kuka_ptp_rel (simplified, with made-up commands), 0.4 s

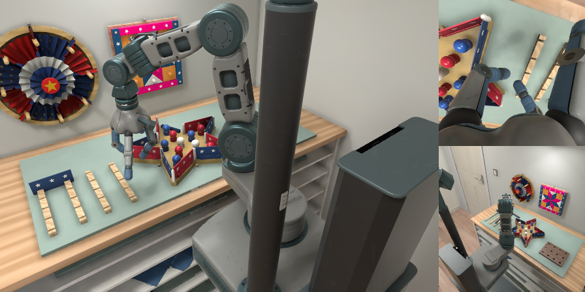R joints 9 -48 3 117 0 60 -17, 468 181 107, 1 1 -100, 53 85 1, 16, tips 0 -18 157, 121 0 141, 0 17 157, -121 0 141. Torso joints 555. Base. Camera -294 425 630, 68 -49 -55, -59 -81 -1

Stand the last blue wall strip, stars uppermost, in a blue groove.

PTP_REL {A1 -9.17, A2 7.04, A3 10.36, A4 -13.42, A5 0.99, A6 3.23, A7 17.78}
